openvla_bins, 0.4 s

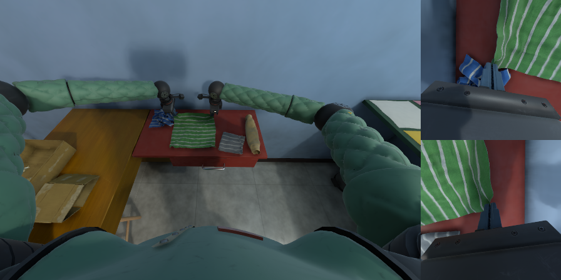R 12 -166 898, -10 41 91, -2 -91 41, 2. L -230 -167 900, 9 42 90, -1 91 -42, 2. Base. Head 0 52. Camera 1435, 0 -61 -79

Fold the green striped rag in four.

131 135 99 147 129 131 0 130 134 99 148 131 126 3 128 128 128 128 128
